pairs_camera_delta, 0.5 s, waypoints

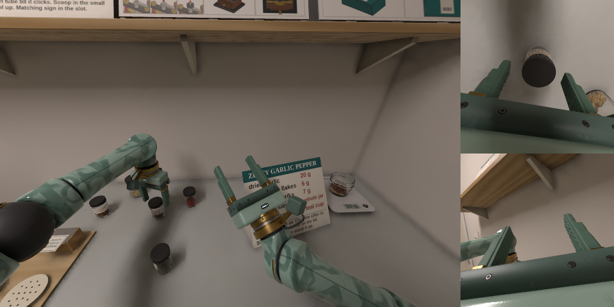R 12 31 387, -46 -80 38, 84 -26 48, 77. L -266 167 598, -1 89 46, -96 -14 25, 78. Base. Camera 507, 0 -88 -48

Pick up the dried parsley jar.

R: position x=+0 y=+0 z=+0 | L: position x=+10 y=-26 z=-39 rotation rx=+0.4 ry=+4.7 rz=+2.5 | base forward=+0 left=+0 turn_left=+0.0
